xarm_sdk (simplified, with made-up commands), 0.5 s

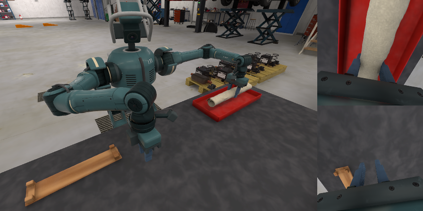R 554 -211 138, 0 0 -100, 100 -1 0, 26. L 409 485 65, 0 -1 -100, -100 -1 0, 40. Base. Camera 818 -335 525, -69 45 -57, 54 84 1
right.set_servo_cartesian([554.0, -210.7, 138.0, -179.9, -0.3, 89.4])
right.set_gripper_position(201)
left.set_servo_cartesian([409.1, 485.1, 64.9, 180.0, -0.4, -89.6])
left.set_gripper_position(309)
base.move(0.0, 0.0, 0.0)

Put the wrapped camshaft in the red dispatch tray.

right.set_servo_cartesian([553.3, -211.4, 138.4, -179.9, -0.3, 89.4])
left.set_servo_cartesian([396.8, 485.1, 26.8, 180.1, -0.5, -89.6])
left.set_gripper_position(203)
base.move(-0.1, 0.0, 0.0)
